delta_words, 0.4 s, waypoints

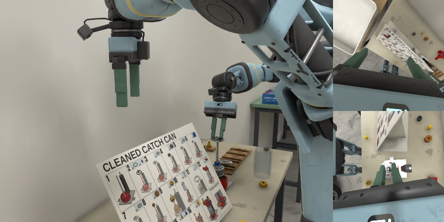R 176 314 1019, -19 85 -50, -93 0 36, 18. L -82 104 630, 0 100 0, 10 0 99, 110. Base. Camera 515, 0 21 98, 100 2 0

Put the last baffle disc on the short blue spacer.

R down 54 close 5 L right 0 B500500500
